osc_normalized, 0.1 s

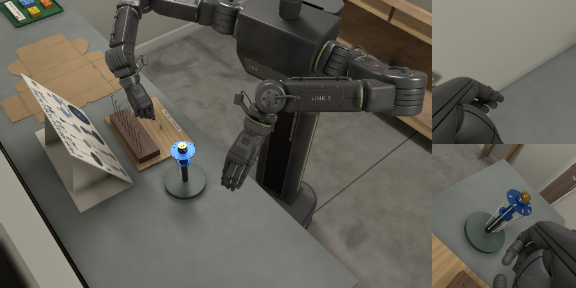R 437 -267 188, -1 -5 -100, 28 96 -5, 5, tips 14 27 91, 15 52 92, 6 36 62, -9 34 56, -18 33 50. L 546 159 347, 0 0 -100, -100 0 0, 81, tips 13 10 103, 18 -89 104, 3 -90 105, -11 -90 102, -24 -88 86. Base. Camera 1070 479 1155, -52 -39 -76, -60 80 0

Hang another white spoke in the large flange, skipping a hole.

[-0.029, -0.078, -0.017, 0.009, -0.002, -0.047, 0.86, 0.000, 0.000, 0.000, 0.000, 0.000, 0.000, 0.000, 0.000, 0.000, 0.000, 0.000, 0.000, 0.000, 0.000, 0.000, 0.000, 0.000, 0.000, 0.000, 0.000, 0.000, -1.00, 0.000, 0.000, 0.000, 0.000, 0.000, 0.000, 0.000, 0.000, 0.000, 0.000, 0.000, 0.000, 0.000, 0.000, 0.000, 0.000, 0.000, 0.000]
